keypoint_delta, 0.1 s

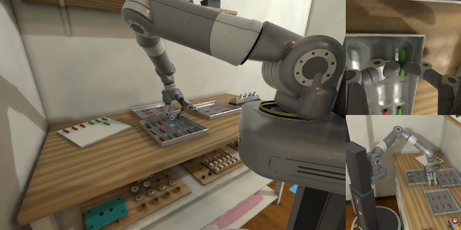R 17 310 869, 20 97 11, 85 -23 48, 4, tips 0 -18 158, 30 119 162, 0 10 160, -30 116 164. Base. Camera 332, -1 32 95, 100 3 0

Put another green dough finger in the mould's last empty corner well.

R500506500504498503497500498t500502499i500500499m500498499r500499500 B500500500
